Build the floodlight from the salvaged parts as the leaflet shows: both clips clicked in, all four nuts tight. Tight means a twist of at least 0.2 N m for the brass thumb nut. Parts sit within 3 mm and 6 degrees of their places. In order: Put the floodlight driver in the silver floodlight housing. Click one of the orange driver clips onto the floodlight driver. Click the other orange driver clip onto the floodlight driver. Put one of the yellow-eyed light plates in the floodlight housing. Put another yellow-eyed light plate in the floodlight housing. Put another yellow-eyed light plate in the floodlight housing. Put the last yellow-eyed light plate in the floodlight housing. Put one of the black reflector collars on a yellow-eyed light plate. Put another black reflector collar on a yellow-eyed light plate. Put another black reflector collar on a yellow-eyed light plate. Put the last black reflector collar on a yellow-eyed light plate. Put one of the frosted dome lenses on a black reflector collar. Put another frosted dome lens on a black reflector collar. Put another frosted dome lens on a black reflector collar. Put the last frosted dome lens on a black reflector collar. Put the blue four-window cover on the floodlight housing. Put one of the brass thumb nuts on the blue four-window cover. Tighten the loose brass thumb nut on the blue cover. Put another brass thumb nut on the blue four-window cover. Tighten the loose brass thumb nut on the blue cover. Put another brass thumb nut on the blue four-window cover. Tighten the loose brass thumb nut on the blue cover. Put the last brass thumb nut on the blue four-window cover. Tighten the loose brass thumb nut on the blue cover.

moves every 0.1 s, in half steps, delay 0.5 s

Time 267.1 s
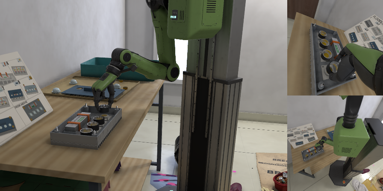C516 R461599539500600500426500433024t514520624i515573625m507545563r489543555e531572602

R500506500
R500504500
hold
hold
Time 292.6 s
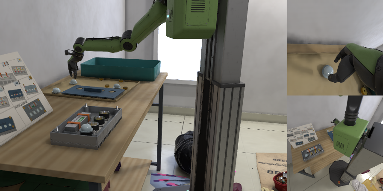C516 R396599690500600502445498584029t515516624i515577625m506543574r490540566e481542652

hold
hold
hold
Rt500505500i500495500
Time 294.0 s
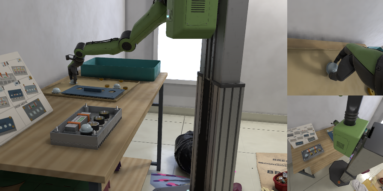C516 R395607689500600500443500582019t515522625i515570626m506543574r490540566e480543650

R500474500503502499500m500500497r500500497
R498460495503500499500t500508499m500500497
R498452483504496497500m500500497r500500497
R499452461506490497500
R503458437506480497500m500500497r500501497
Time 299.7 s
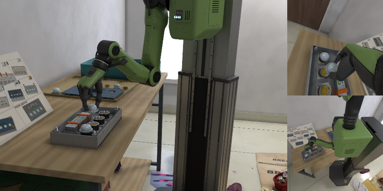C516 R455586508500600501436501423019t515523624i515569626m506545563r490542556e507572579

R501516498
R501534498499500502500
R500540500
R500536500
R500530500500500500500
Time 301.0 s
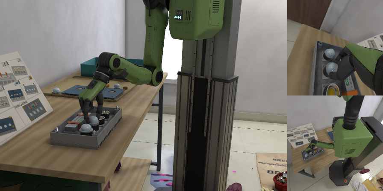C516 R455598507500600500436500423019t515523624i515569626m506545563r490542556e510573583

Rt500502500i500498500
Rt500499500i500501500
Rt500498500i500502500
Rt500497500i500503500
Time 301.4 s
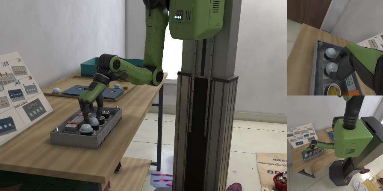C516 R455599507500600500436500423020t515522625i515569626m506545563r490542556e510573583

Rt500496500i500504500
Ri500504500
Ri500504500
R500500500i500501500
Rt500501500i500501500m500499505r500499504
R500498500m500498507r500499505
R500486500m500499508r500499505
R500472500m500500506r500499506
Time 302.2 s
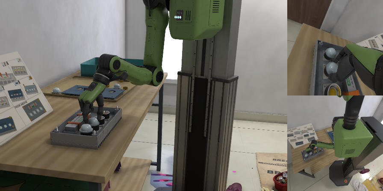C516 R455599507500600500436500423027t515518625i515574626m506545563r490542556e510573583

R499466497m500501504r500499505
R499466497
R500470500i500499500
R500478500m500500501r500500501
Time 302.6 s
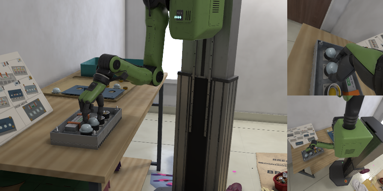C516 R455598507500600500436500423026t515518624i515576626m506543570r490541561e510573583

R500488500
hold
hold
hold
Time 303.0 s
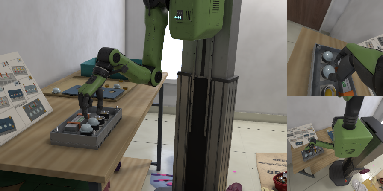C516 R455591507500600500436500423026t515518625i515576626m506544573r490540565e508573581

B500500497
B500500485
B500500468
R499500502 B500500452
R500500504 B500500440
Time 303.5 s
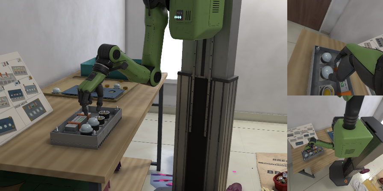C516 R455589507500600500436500423026t515518625i515575626m506544574r490540566e508573580

B500500433
B500500430
R500498500 B500500433
B500500441
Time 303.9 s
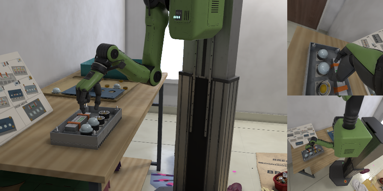C516 R449589516500600500430500429026t515518625i515575626m506544574r490540566e508573584

B500500452
B500500466
B500500483
R499500497
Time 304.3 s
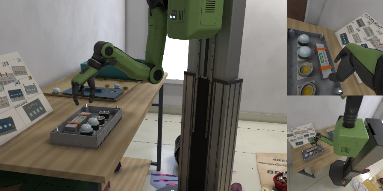C516 R440589540500600500417500444026t515518625i515575626m506544574r490540566e512573595

hold
hold
hold
hold
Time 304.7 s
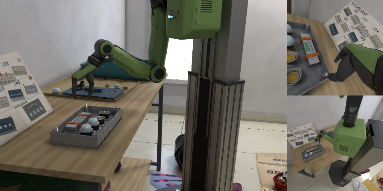C516 R437589553500600500411500454026t515518625i515575626m506544574r490540566e514573600

R490496513500506500500t500498500i500502500
R481494526502512501500
R470496538503516499500
R459498548504522500500
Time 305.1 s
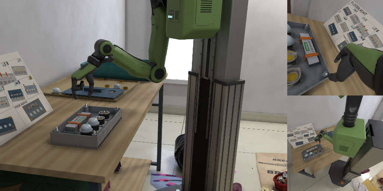C516 R437589552500600500411500454026t515518625i515575626m506544574r490540566e514573599

R453502556504526500500
R448508560503530499500
R445510566503532499500
R447508567503532499500
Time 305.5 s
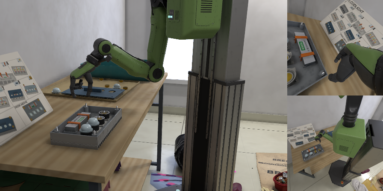C516 R433588557500600501408501460028t515517624i515577626m506544574r490540566e510572603

R449508568502532501500
R449508568502532501500
R450508570502532501500
R450506570502532501500
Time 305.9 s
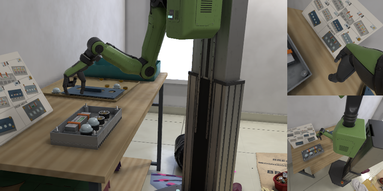C516 R423590570501600504402502481028t515517624i515577626m506544574r490540566e501569613

R451504571502532501500
R454504571502532501500
R456506572502532501500
R457504574501534503500
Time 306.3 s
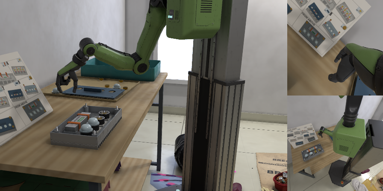C516 R412592584502600505400502505028t515517624i515577626m506544574r490540566e493565622

R458504575501534503500
R460502576501532503500
R463502575501532503500
R463500575501534503500
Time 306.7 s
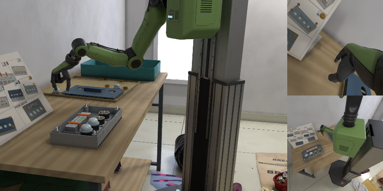C516 R401593598503600505404501529028t515517624i515577626m506544574r490540566e486560628

R466502573501532503500
R470502570500530504500
R478504565500526504500
R484508558501522503500
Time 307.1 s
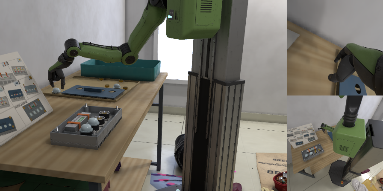C516 R392594614502600505415499552028t515517624i515577626m506544574r490540566e479555632

R489512549499520502500
R492514539499516502500
R495514529499512502500
R496510523499508502500
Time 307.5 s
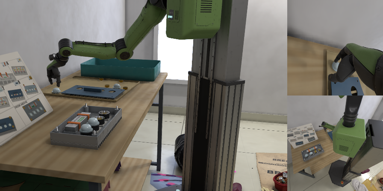C516 R385596629501600504429498570028t515517624i515577626m506544574r490540566e474550633

R499504513
R502500505499502502500
hold
R500500500500500500500
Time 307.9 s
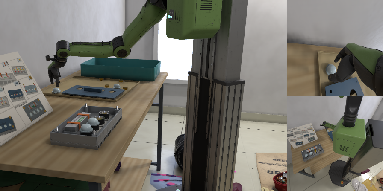C516 R383599637501600503438498578028t515517624i515577626m506544574r490540566e471548634

R500498500
R500502500
R503516504498502499500
R503530506
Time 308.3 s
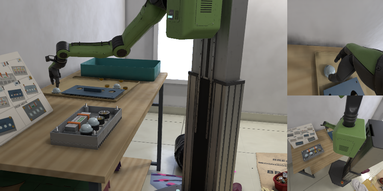C516 R383599639500600502440498580028t515517624i515577626m506544574r490540566e471548634

R503530504497502501500
R502524501497500501500
R503516499
R500512500500498500500
R500506500500498500500
hold
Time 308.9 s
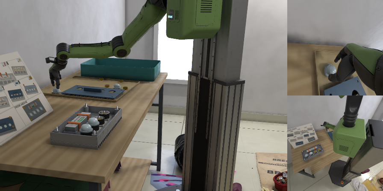C516 R383603640500600501441499580028t515517624i515577626m506544574r490540566e471548634

hold
hold
hold
hold
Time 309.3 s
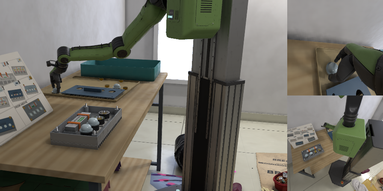C516 R383607640500600500440500580028t515517624i515577626m506544574r490540566e472549633

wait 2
Rt500506500i500495500
hold
Ri500494500
Rt500505500i500494500
Ri500494500
Rt500501500i500498500
Rt500505499i500494499m500500499r500500499
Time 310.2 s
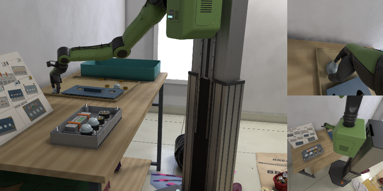C516 R383607640500600500440500580023t515521625i515574626m506544574r490540566e472549633

Rt501509498i501490498m500500497r500500497
hold
Rt501510498i501489497m500500497r500500497
Rm500500497r500500497
Rm500500497
Ri501490498m500500497r500500497
R500496500
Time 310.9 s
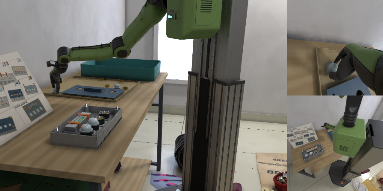C516 R383607640500600500440500580018t515523625i515570626m506544572r490540564e472549633

R500488500m500500497r500501497e502488501
R500476500e502474501
R500462500t500510498m500500497r500501498e500462500
R503452499e501458503
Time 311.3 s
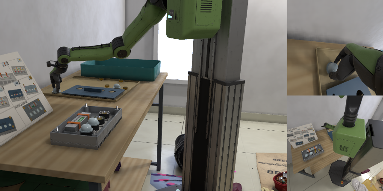C516 R383607640500600500440500580018t515523625i515569625m506544568r490540560e472549633

R502442501m500501498r500501499e501454503
R500446500e501454503
R500452500e500456500
R500456500e500456500
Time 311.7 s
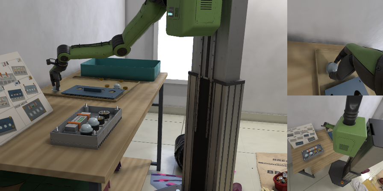C516 R383602640500600500440500580018t515523625i515570625m506544565r490541557e472544633

R502454501e500456500
R500452500e500456500
R502454501e500456500
R500456500e500456500
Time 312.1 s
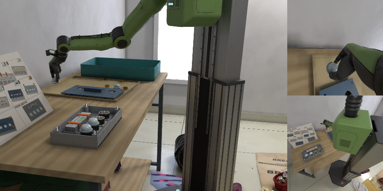C516 R383590640500600501440499580019t515523624i515570625m506545563r490542556e472534634

R500454500e500456500
R501452498e500456500
R503452499e502456501
R502460501e500456500
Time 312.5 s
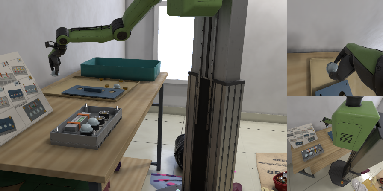C516 R383580640500600501440499580019t515523624i515570625m506545563r490542556e472524634

R500470500e499462497
R500484500e499478497
hold
hold
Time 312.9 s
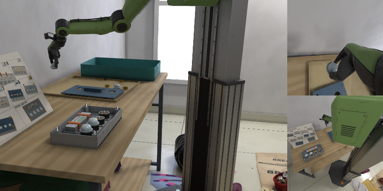C516 R383571640500600501440499580019t515523624i515570625m506545563r490542556e472514634

hold
hold
R505504487500494500500
R511510472501486498500
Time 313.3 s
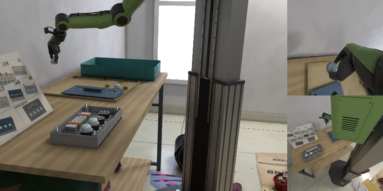C516 R383567640500600500440500580019t515523624i515570625m506545563r490542556e472508633

R519514458501480498500
R524516452501476498500
R530520441500472496500
R532522433500468496500
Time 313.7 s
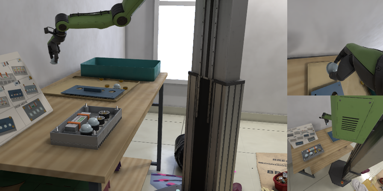C516 R384567639500600500439500579019t515523624i515570625m506545563r490542556e472509633

R536520431499466497500
R539520430499466497500
R541518431499466497500
R541518431498468499500
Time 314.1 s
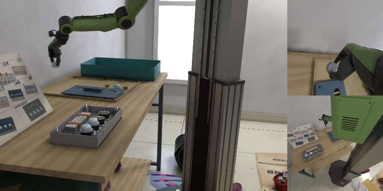C516 R389571629502600501426501567019t515523624i515570625m506545563r490542556e478514633

R542518432498468499500
R545516431498468499500
R548516430498468499500
R547514432498468499500
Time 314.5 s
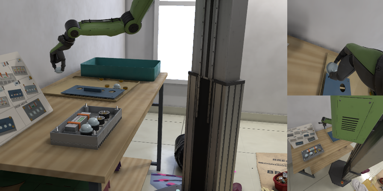C516 R397575615504600502411502546019t515523624i515570625m506545563r490542556e486519632

R548514433498470499500
R550512434498470499500
R551512432497470501500
R553512433497470501500
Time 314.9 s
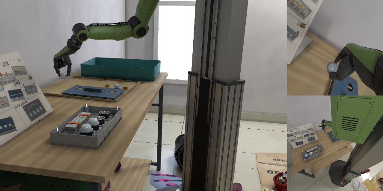C516 R407578601504600502403504523019t514523624i515570625m506545563r490542556e495524629

R555510434497470501500
R555508434497470501500
R555510437499472502500
R555510437499472502500
